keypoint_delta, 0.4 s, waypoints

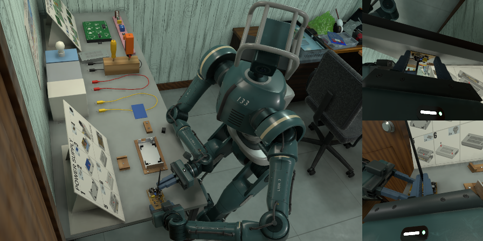R 49 1068 704, -85 16 -50, -50 1 87, 6. L 55 1114 642, -27 62 74, -94 0 -34, 61. Base. Camera 1129, 9 70 70, 99 -12 0

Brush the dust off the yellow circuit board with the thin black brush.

R501500496496502507502502497 L500500499510500503491500497 B500500500
